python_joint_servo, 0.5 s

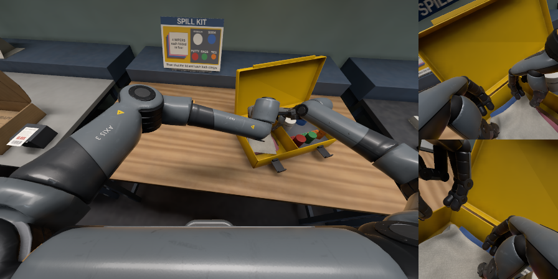R joints 28 69 -39 94 85 -44 1, 600 -322 100, -10 21 -97, 93 37 -2, 23, tips 17 27 123, 25 66 124, 6 67 124, -13 40 66. L joints 85 9 -92 81 43 -67 114, 558 -228 165, 3 -22 -97, -100 -7 -1, 23, tips 17 -27 123, 25 -67 124, 6 -67 124, -13 -40 67. Torso joints 712. Base. Head 0 55. Camera 122 -1 655, 57 0 -82, 0 -100 0
right.servo_j([0.484, 1.202, -0.682, 1.643, 1.475, -0.766, 0.026])
right.gripper.move(0.023)
right.move_thumb(0.017, 0.027, 0.123)
right.move_index(0.025, 0.066, 0.124)
right.move_middle(0.006, 0.067, 0.124)
right.move_ring(-0.013, 0.040, 0.066)
left.servo_j([1.477, 0.157, -1.606, 1.421, 0.747, -1.177, 1.988])
left.gripper.move(0.023)
left.move_thumb(0.017, -0.027, 0.123)
left.move_index(0.025, -0.067, 0.124)
left.move_middle(0.006, -0.067, 0.124)
left.move_ring(-0.013, -0.040, 0.067)
torso.move(0.712)
base.move(0.000, 0.000, 0.000)
head.move(0.001, 0.961)

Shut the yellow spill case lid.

right.servo_j([0.466, 1.297, -0.622, 1.743, 1.521, -0.805, 0.069])
right.move_thumb(0.016, 0.027, 0.123)
right.move_index(0.025, 0.067, 0.124)
right.move_middle(0.006, 0.067, 0.125)
left.servo_j([1.497, 0.413, -1.622, 1.785, 0.631, -1.160, 1.901])
left.gripper.move(0.024)
left.move_thumb(0.017, -0.026, 0.123)
left.move_index(0.026, -0.067, 0.124)
left.move_ring(-0.013, -0.040, 0.066)
torso.move(0.710)
